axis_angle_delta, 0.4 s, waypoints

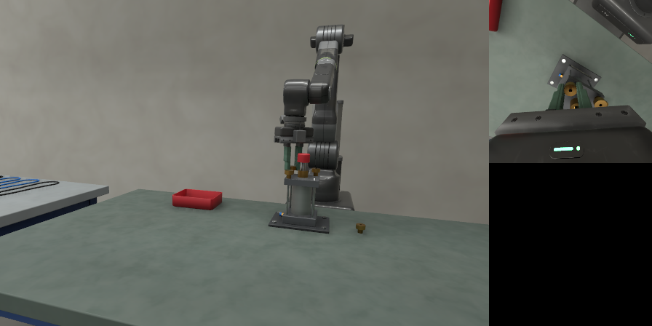R 383 -82 165, 0 0 -100, -59 81 0, 23. Base. Camera 1301 32 300, -95 -28 -14, -28 96 3

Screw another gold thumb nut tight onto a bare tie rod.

position: -0.1 0.0 0.0; rotation: 0.00 -0.01 1.00 5.5; gripper: 3.8
base: 0.0 0.0 0.0
